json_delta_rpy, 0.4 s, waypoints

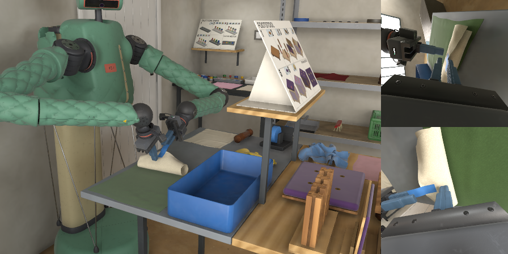R 565 -295 859, 0 42 -91, 0 -91 -42, 0. L 565 -217 887, -1 -87 -50, 0 50 -87, 14. Base. Camera 1311 -1423 1385, -44 85 -28, 88 47 2

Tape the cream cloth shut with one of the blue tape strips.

{"right": {"position": {"x": -0.3, "y": 11.5, "z": 10.5}, "rotation": {"roll": -6.2, "pitch": -0.2, "yaw": 0.0}}, "left": {"position": {"x": -0.3, "y": -0.2, "z": -7.5}, "rotation": {"roll": -0.1, "pitch": 0.0, "yaw": 0.0}}, "base": {"forward": 0.0, "left": -0.1, "turn_left": 0.0}}
